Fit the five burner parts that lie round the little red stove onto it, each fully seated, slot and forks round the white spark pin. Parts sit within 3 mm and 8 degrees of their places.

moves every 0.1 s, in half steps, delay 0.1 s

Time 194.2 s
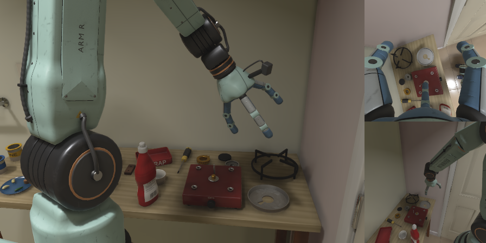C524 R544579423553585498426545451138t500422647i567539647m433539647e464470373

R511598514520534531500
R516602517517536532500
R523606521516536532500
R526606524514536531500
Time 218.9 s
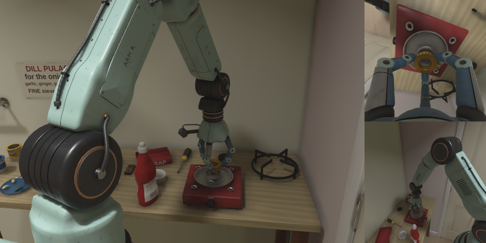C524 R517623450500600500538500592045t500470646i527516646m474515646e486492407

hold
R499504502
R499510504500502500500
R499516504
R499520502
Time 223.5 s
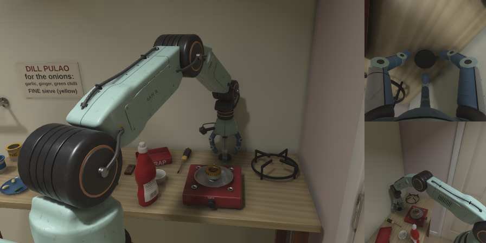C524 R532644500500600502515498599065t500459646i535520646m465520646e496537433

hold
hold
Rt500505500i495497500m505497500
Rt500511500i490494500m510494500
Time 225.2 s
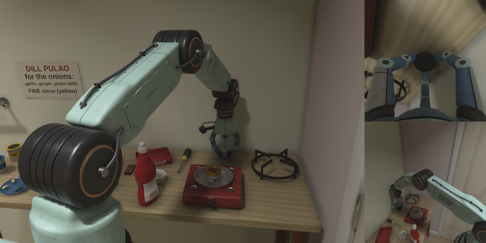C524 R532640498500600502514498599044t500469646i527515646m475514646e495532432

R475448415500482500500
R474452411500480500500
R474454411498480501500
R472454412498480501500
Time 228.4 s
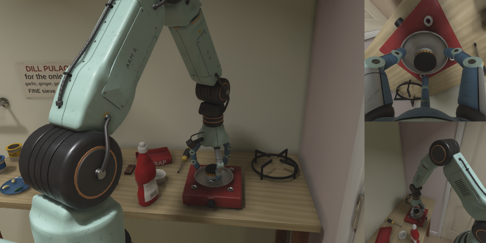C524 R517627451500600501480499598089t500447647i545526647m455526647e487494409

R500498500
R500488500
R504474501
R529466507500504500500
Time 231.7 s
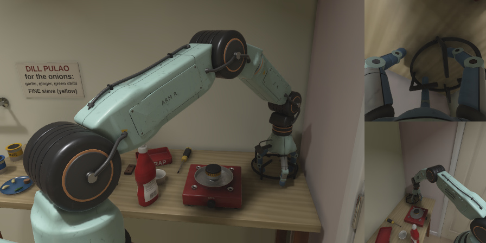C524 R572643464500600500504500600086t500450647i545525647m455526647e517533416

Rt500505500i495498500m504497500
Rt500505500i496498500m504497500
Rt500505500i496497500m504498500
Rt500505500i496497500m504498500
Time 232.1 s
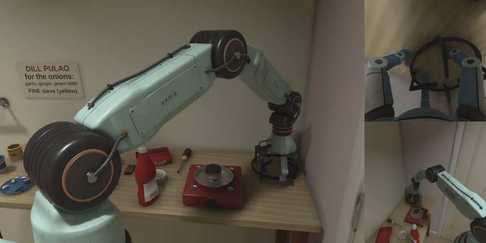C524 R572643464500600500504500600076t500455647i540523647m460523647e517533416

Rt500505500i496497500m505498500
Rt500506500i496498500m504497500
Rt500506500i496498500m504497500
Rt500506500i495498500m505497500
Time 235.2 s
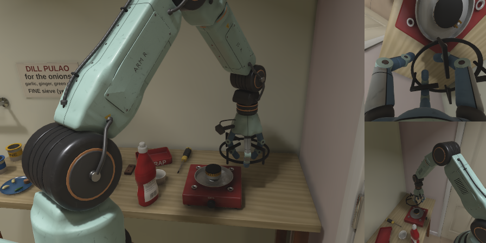C524 R539618450501600500511500599042t500467646i524513645m476513645e496497406

R406478459499506502500
R413502462499506502500
R434536470
R458550481502502501500
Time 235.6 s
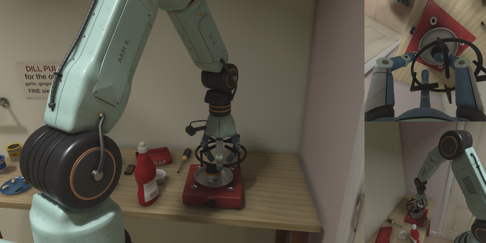C524 R520616441501600500515500599044t500467646i525514646m476514646e485486400

R478544491
R490524497
hold
R500500500
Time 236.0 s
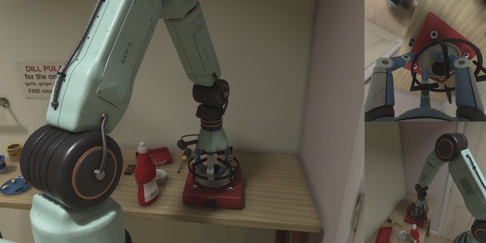C524 R515625439500600500516500599044t500467646i525514646m476514646e485488403

hold
hold
R499504496500500500500
R498512491
R500522494500502500500
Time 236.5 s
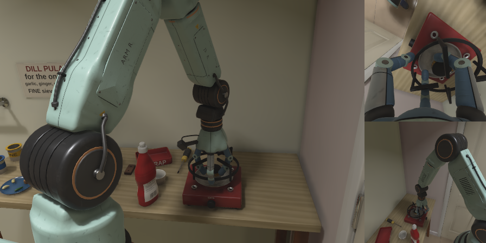C524 R515625439500600500516500599044t500467646i525514646m476514646e486489403

R501526496
R501524498500500500500
R500516500
R498510499
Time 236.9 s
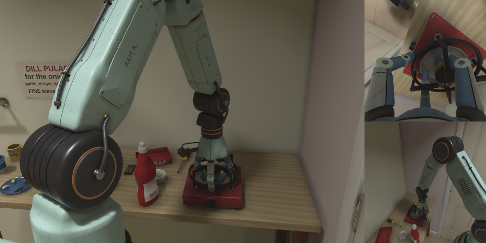C524 R515630438500600499517501599044t500467646i525514646m476514646e488492406

R500506500
hold
hold
hold
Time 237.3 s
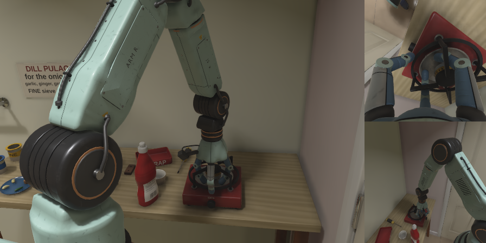C524 R515632438500600499516501599044t500467646i525514646m476514646e489493407

R500500500500500500500t500503499i498498499m502498499
Rt500499500i500499500m501500500
Rt500498500i502501500m498501500
Rt500496500i504502500m496502500
Rt500490500i510507500m488507500
Rt500480500i520512500m479512500
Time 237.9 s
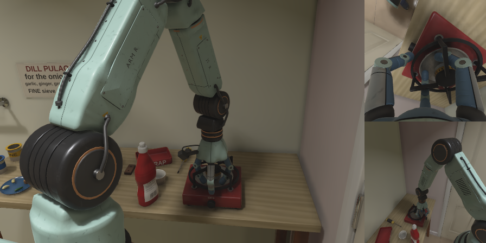C524 R515632438500600499516501599048t500465646i527515646m474514646e489493407

Rt500485500i516510500m483510500
hold
Ri504502500m495503500
Rm495502500
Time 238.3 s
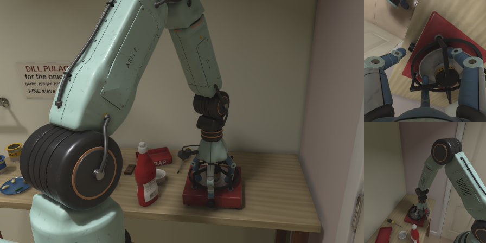C524 R515632438500600499516501599085t500448646i543526646m458525646e489493407

R500498500
R500494500i503501500m495502500
R500478500i503501500m495501500
R500454500
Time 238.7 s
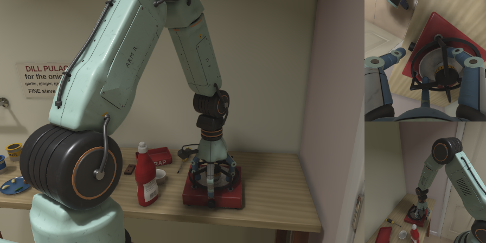C524 R515631438500600499516501599090t500447646i545526646m454527646e488492406

R499430498i500500501m500499500
R497414497502500499500m502499500
R496410493511500493500i499499500
R491412487521500485500
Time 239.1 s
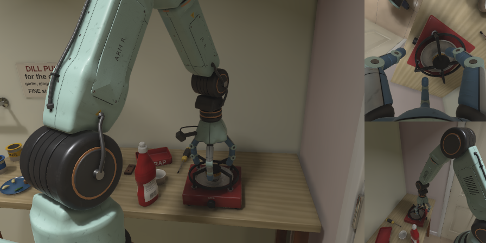C524 R515615437502600502516498599091t500447646i546527647m453527646e482484398

R489418482526500483500
R487426481527500481500
R489446486521500485500
R494464492514500489500
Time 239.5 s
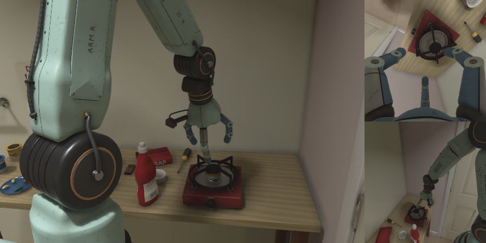C524 R513597434515597520515477596089t500447646i545526646m454526646e468472380

R499480498508500494500
R498492499
hold
hold
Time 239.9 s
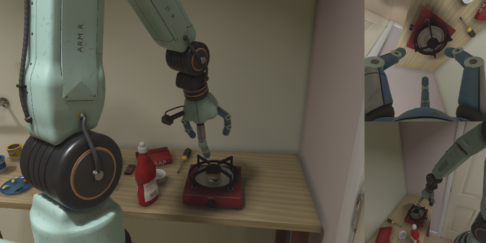C524 R512593434518595525514472595089t500447646i545526646m454526646e463470373

hold
hold
hold
hold
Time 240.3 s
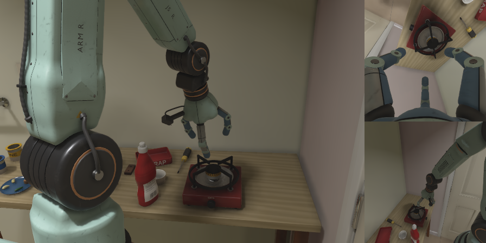C524 R512593434518595525514472595089t500447646i545526646m454526646e463470373

hold
hold
hold
hold
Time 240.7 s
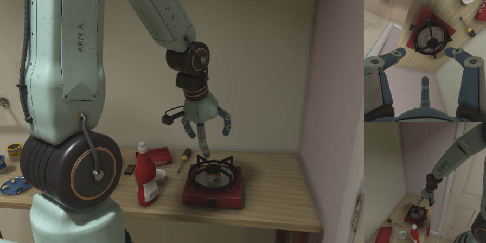C524 R512593434518595525514472595089t500447646i545526646m454526646e463470373

done
